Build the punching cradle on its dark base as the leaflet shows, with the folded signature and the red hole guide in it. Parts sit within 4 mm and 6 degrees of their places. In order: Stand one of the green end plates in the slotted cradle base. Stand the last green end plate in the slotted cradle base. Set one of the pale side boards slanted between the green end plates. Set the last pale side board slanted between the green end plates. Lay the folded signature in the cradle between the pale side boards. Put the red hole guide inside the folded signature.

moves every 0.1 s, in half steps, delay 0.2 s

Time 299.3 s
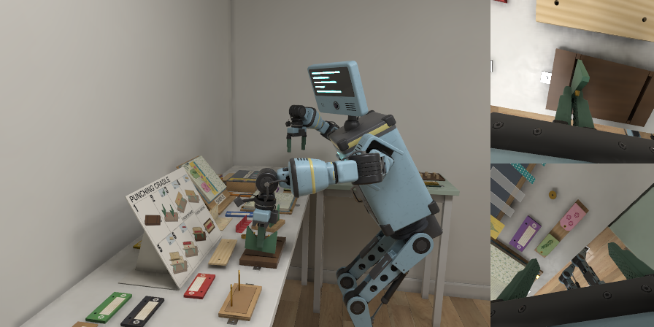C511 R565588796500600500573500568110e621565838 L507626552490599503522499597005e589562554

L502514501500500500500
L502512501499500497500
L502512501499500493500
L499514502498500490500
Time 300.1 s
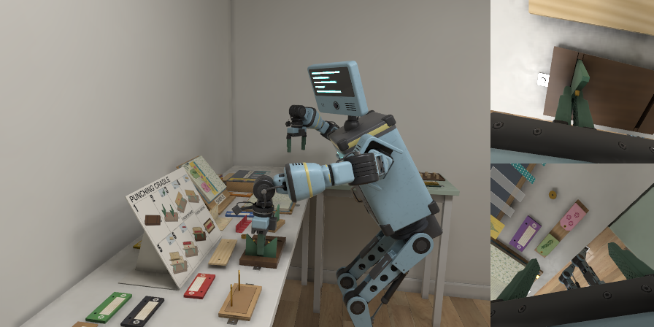C511 R565588796500600500573500568110e621565838 L508633552497600501522500597005e584562557

R500500500
hold
hold
hold
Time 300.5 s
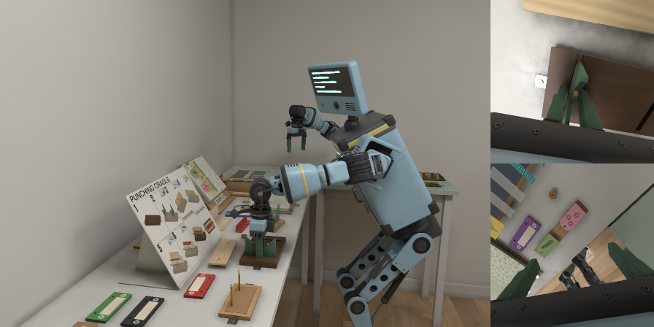C511 R565588796500600500573500568110e621565838 L507634552500600500522500597020e582562557

L500470500
L500436500
L500408500
L503400503500498500500e506474501
L505410524498488499500e511478500
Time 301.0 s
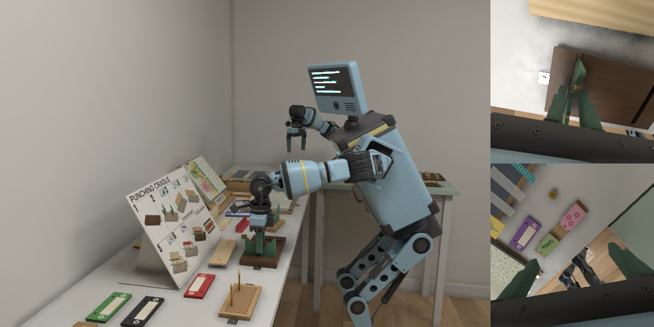C511 R565588796500600500573500568110e621565838 L507625552500600501522499597020e584558557

L510430548498478499508
L513460565500470500500
L515486572501464498500
L516500573501462498500
